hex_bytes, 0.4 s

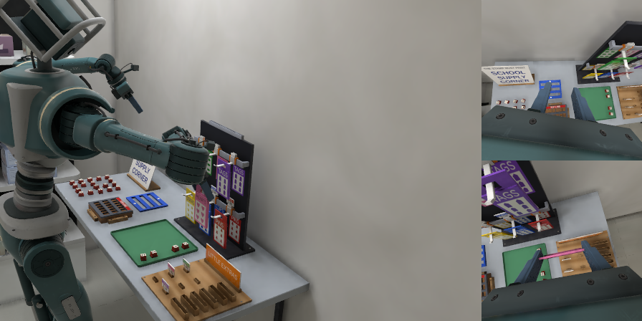R -75 583 1330, 40 87 29, 57 1 -82, 74. L -369 451 1793, 54 82 19, 34 0 -94, 40. Base. Camera 866, 2 34 94, 100 -7 0

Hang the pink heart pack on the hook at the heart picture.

9A540B6597F27E17FA5B7800800800800800800A3D800800800
